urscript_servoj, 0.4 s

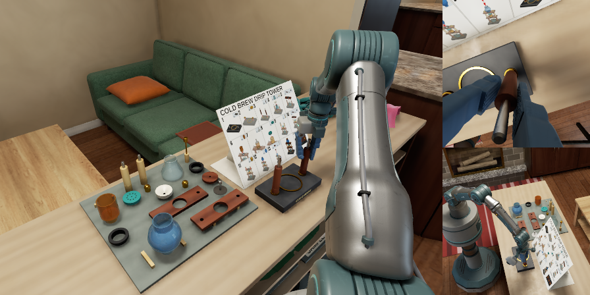R joints 40 56 70 0 54 164, 554 -447 115, 0 0 -100, -41 -91 0, 24. Torso joints 229. Base. Camera -33 223 713, 73 -39 -56, -47 -88 0
servoj([0.7065, 0.9694, 1.2224, 0.0039, 0.9467, 2.8587])
rq_move(188)
set_torso([0.229])
set_base([0.000, 0.000, 0.0000])

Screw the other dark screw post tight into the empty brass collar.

servoj([0.7074, 0.9702, 1.2194, 0.0046, 0.9504, 2.8676])
rq_move(204)
